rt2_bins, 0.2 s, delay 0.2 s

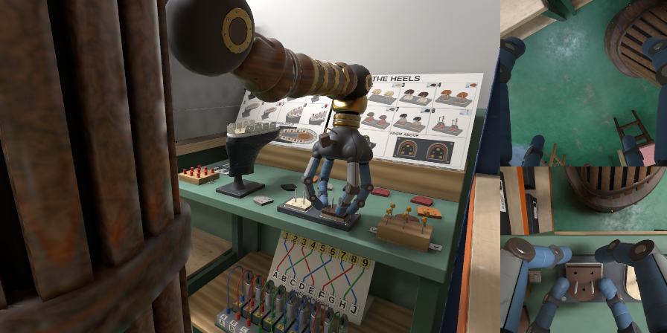R 371 -317 51, -22 7 -97, 89 42 -17, 58, tips 0 -36 177, 34 0 176, 5 41 179, -41 -5 179. L 348 353 277, 0 0 -100, 0 -100 0, 195, tips 0 110 179, 110 0 179, 0 -110 179, -110 0 179. Base. Camera -295 -320 321, 92 29 -27, 30 -96 0

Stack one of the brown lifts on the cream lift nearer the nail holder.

0 128 128 128 128 128 128 135 128 126 128 131 128 128 127 132 128 125 128 128 128 128 128 128 128 128 0 128 128 128 128 128 128 128 128 128 128 128 128 128 128 128
